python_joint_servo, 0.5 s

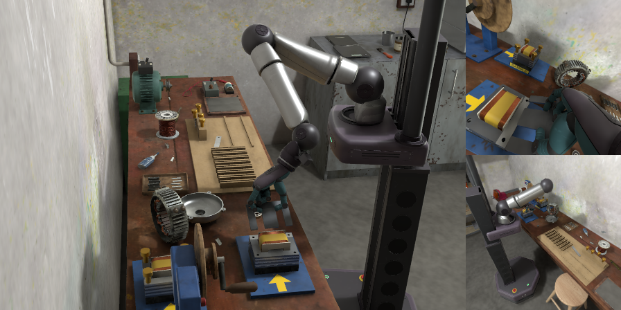R joints 6 70 62 130 44 -64 -45, 343 304 115, -6 23 -97, 98 20 -1, 21, tips 17 21 107, 19 70 109, 6 45 63, -10 43 56, -22 42 51. Torso joints 737. Base. Camera 387 1650 994, 4 -89 -46, -100 -5 2
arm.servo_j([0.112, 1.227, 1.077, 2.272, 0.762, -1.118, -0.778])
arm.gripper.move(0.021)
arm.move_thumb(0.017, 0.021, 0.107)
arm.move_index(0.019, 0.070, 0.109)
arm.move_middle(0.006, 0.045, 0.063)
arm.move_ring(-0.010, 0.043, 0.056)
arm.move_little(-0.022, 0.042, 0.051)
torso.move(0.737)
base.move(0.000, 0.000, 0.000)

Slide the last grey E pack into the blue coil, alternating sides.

arm.servo_j([0.109, 1.249, 1.064, 2.266, 0.738, -1.126, -0.774])
arm.gripper.move(0.006)
arm.move_thumb(0.020, 0.041, 0.098)
arm.move_index(0.021, 0.051, 0.099)
arm.move_little(-0.021, 0.042, 0.051)
